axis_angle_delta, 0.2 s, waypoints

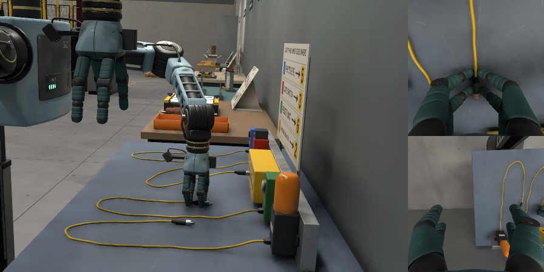R 327 -348 317, 0 0 -100, 0 100 0, 112, tips 19 -66 131, 19 66 131, -19 66 131, -19 -66 131. L 452 80 15, 0 0 -100, 11 99 0, 7, tips 19 10 131, 19 -12 131, -19 -13 131, -19 14 131. Base. Camera 527 -1039 427, -5 98 -21, 100 6 4

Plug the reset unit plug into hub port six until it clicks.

right position: 0.0 0.0 0.0; rotation: -0.87 -0.49 0.01 0.1
left position: -0.1 0.0 -0.3; rotation: 0.24 0.90 -0.36 0.2; gripper: 0.0; thumb: 0.0 -1.5 -0.8; index: 0.0 2.5 -1.4; middle: 0.0 2.7 -1.5; ring: 0.0 -2.7 -1.5
base: 0.0 0.0 0.0
